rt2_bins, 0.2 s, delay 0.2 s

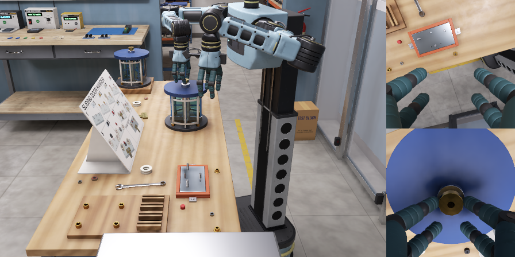R 343 -51 211, 0 0 -100, 54 84 0, 27, tips 18 -21 131, 19 22 131, -19 20 131, -19 -19 131. L 363 409 321, 1 -1 -100, -55 -84 0, 56, tips 19 36 131, 19 -37 131, -19 -36 131, -19 36 131. Base. Camera 732 1530 755, -24 -87 -44, -96 27 -1

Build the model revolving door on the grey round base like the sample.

0 123 125 128 128 129 49 237 128 127 129 128 128 129 128 129 129 128 126 130 128 128 128 128 128 128 127 128 128 128 128 128 128 128 128 128 128 128 128 128 128 128
